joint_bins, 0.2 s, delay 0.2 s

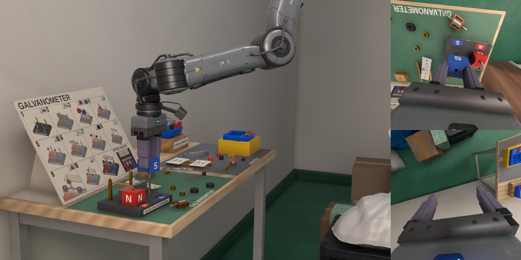R joints -30 108 15 103 -71 11 112, 392 -526 427, 0 0 -100, 0 100 0, 94. L joints 1 18 48 70 -60 -77 11, 312 575 114, 1 0 -100, -1 100 0, 38. Torso joints 726. Base. Camera -483 1720 452, 49 -85 -18, -87 -50 1

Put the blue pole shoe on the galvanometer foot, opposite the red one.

128 128 128 128 128 128 128 255 128 128 128 128 128 128 128 76 128 128 128 128
